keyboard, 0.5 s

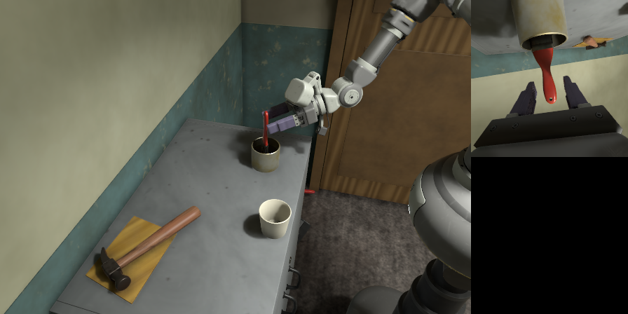R 81 555 817, -94 31 -14, 15 1 -99, 54. Camera 1605, -2 64 77, 100 3 0

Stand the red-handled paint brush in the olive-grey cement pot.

> d33 r36 w6 z40
